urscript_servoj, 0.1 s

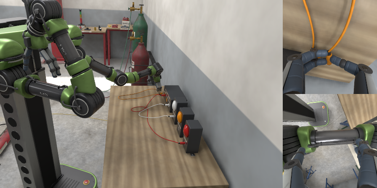R joints 2 80 129 1 110 -1, 252 -227 1310, 0 0 -100, 100 0 0, 126, tips 0 -75 146, 12 74 147, -12 74 147. L joints 51 49 50 -32 -78 -104, 499 804 824, 19 6 -98, -53 85 -5, 4, tips 0 8 125, 12 -12 130, -12 -12 130. Torso joints 501. Base. Camera 867 -851 1614, -27 85 -44, 95 32 5
servoj([0.0341, 1.4009, 2.2602, 0.0235, 1.9248, -0.0179]) # right
rq_move(0) # right
set_thumb([0.000, -0.075, 0.146]) # right
set_index([0.012, 0.074, 0.147]) # right
set_middle([-0.012, 0.074, 0.147]) # right
servoj([0.8900, 0.8627, 0.8794, -0.5626, -1.3695, -1.8138]) # left
rq_move(247) # left
set_thumb([0.000, 0.008, 0.125]) # left
set_index([0.012, -0.012, 0.130]) # left
set_middle([-0.012, -0.012, 0.130]) # left
set_torso([0.501])
set_base([0.000, 0.000, 0.0000])

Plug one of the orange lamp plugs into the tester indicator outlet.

servoj([0.0354, 1.4007, 2.2604, 0.0240, 1.9251, -0.0189]) # right
servoj([0.8531, 0.7569, 1.1954, -0.5437, -1.5693, -1.9280]) # left
rq_move(255) # left
set_thumb([0.000, -0.009, 0.112]) # left
set_index([0.012, 0.005, 0.119]) # left
set_middle([-0.012, 0.005, 0.119]) # left
